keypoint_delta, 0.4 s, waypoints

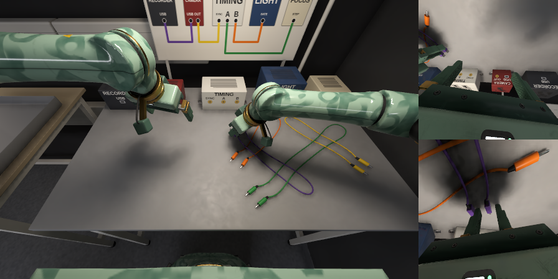R 98 435 380, -25 91 34, -79 1 -61, 32. L -112 306 333, 10 90 41, -97 -1 26, 110. Base. Head 0 52. Camera 463, 0 79 61, 100 0 0

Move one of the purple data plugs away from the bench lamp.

R500518500 L500500500 B500500500
